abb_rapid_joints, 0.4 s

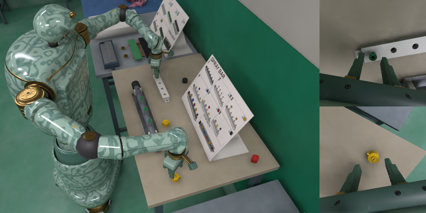R joints 99 35 -99 58 -116 97 -159, 630 -308 75, 0 0 -100, -46 -89 0, 52. L joints 98 64 -101 110 113 -94 74, 460 325 52, 0 0 -100, -1 -100 0, 36. Torso joints 276. Base. Camera 668 -858 1023, -12 68 -72, 99 14 -3
T_ROB_R: MoveAbsJ [98.8,34.5,-98.8,58.3,-115.7,97.5,-159.1], vmax, fine, tool0;
T_ROB_R: g_MoveTo 52.1;
T_ROB_L: MoveAbsJ [98.0,63.7,-101.4,109.6,112.7,-93.6,74.3], vmax, fine, tool0;
T_ROB_L: g_MoveTo 36.0;
Set_torso [276.3];
Set_base [0.0,0.0,0.0];

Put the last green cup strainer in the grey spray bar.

T_ROB_L: MoveAbsJ [96.3,63.4,-101.5,109.1,110.6,-91.7,73.7], vmax, fine, tool0;
Set_base [0.3,0.0,0.0];
